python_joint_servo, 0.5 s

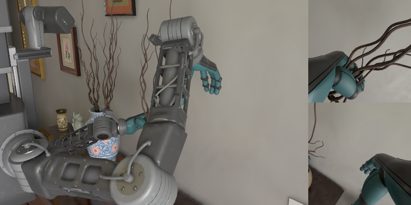R joints 104 74 -56 105 97 -93 30, 460 -350 1502, 6 19 -98, 99 14 9, 96, tips 15 -12 123, 21 106 124, 4 106 125, -13 107 122. L joints 32 23 -45 118 -4 -39 118, 562 -58 1300, 36 -92 -12, -92 -34 -19, 0, tips 16 -44 120, 21 -53 123, 5 -42 118, -12 -50 119. Torso joints 590. Base. Camera -188 -1050 1775, 56 77 -30, 80 -59 -3
right.servo_j([1.819, 1.299, -0.973, 1.835, 1.701, -1.621, 0.518])
right.gripper.move(0.096)
right.move_thumb(0.015, -0.012, 0.123)
right.move_index(0.021, 0.106, 0.124)
right.move_middle(0.004, 0.106, 0.125)
right.move_ring(-0.013, 0.107, 0.122)
left.servo_j([0.556, 0.395, -0.781, 2.055, -0.077, -0.673, 2.051])
left.gripper.move(0.000)
left.move_thumb(0.016, -0.044, 0.120)
left.move_index(0.021, -0.053, 0.123)
left.move_middle(0.005, -0.042, 0.118)
left.move_ring(-0.012, -0.050, 0.119)
torso.move(0.590)
base.move(0.000, 0.000, 0.000)

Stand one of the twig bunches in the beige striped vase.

left.servo_j([0.443, 0.387, -0.772, 2.022, -0.166, -0.562, 2.051])
left.move_thumb(0.015, -0.066, 0.111)
left.move_index(0.020, -0.041, 0.117)
left.move_middle(0.006, -0.030, 0.109)
left.move_ring(-0.012, -0.048, 0.119)
